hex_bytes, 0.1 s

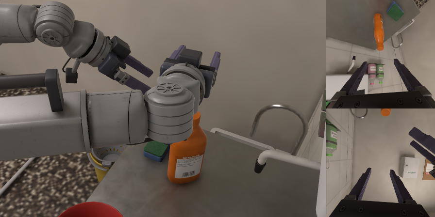R 84 321 525, 26 21 94, -96 0 27, 56. L -2 428 569, 73 66 20, -27 0 96, 80. Camera 793, 3 66 75, 100 -5 0

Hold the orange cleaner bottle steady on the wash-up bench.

8A47FA8258008008004E18657FE8557FF7F4800000
